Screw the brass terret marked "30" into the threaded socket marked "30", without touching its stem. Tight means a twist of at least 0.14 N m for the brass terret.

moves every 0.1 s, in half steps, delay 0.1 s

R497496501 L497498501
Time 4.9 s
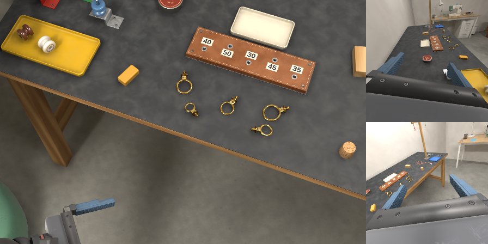C563 R473750317591525534536497407110e364837255 L430769535589524462456529415110e315846499

hold
R499498502
R500500506500498500500
R502502512499496502500e510502506
R504504517499496502500e515502510
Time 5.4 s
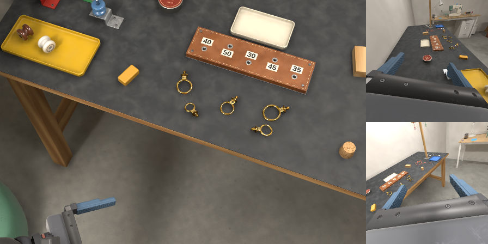C563 R474750318590526535537498407110e364837256 L430769535589524462456529415110e315846499

R506508522499496502500e519502512
R509510525499494504500e521502513
R512510530499492504500e526502515
R512510535499492504500e527502517 L496496500
R513514542498490506500e531504519
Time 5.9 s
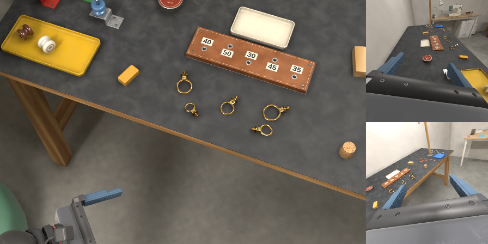C563 R477753324587529539542498409110e368838258 L430769535589524462456529415110e315846499

R516516547498488506500e534502522
R515518553498488506500e536502523
R516518558495488507500e539502526
R516518562495486507500e542500530
R514518566495484507500e542500530
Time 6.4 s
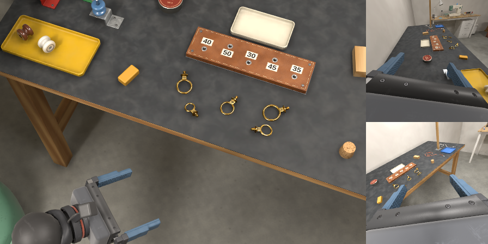C563 R482759340580535548552498415110e378839266 L430769535589524462456529415110e315846499

R514520572495482507500e546500531
R513520576493482506500e549498533
R510520582491480505500e550496535
R510520588491480507500e553494539
R507520591489480506500e555492541
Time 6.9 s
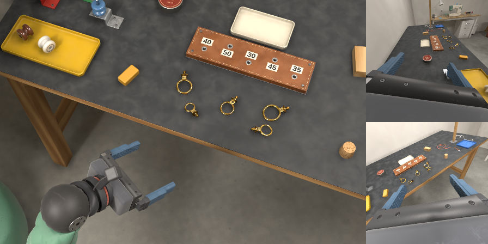C563 R487766361569544558566496425110e391838274 L430769535589524462456529415110e315846499

R504520597490478504500e556490542
R503520596488476504500e555488541
R497520598487476506500e558486545
R493518598485476505500e558482545
R492520600484474502500e558480545
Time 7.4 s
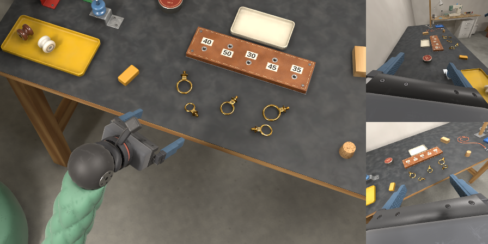C563 R488772384555553565579492439110e402836283 L430769535589524462456529415110e315846499

R490520601484474502500e559476547
R487520598482474501500e559476547
R483520597480474501500e559470547
R480522593478474500500e557468546
R476522592478474500500e556464548
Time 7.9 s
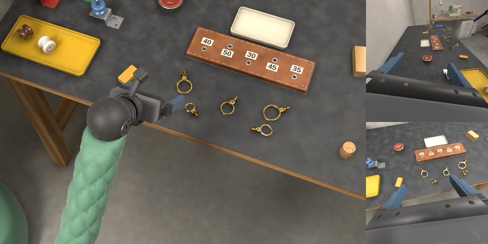C563 R485779413537566565592484464110e420828296 L429769535589524462456529415110e315846499

R477522585478474500500e554464548
R475526583475474499500e554460548
R476526576475476497500e553458545
R476526570475476497500e551454544
R479528563474476496500e549452543
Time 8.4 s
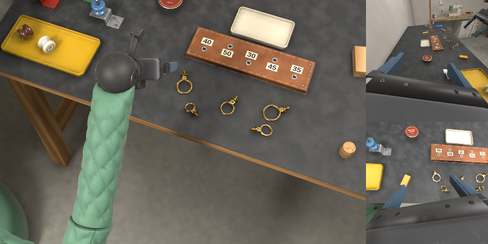C563 R479787434524579556597477490110e434817307 L430769535589524462456529415110e315847499

R479530558472478495500e548450543
R482530551472478495500e544450541
R484530541472480495500e542448540
R487528533472482495500e539446537
R491530527470482494500e539444537
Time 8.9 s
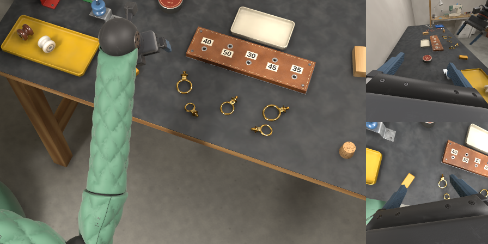C563 R475796446520590539596474513110e444805314 L429769535589524462456529415110e315846499

R496528520472482495500e536444534
R501528513472484495500e532446532
R505526509470486494500e532442532
R508524501470488494500e529444531
R513522494471488493500e526444527
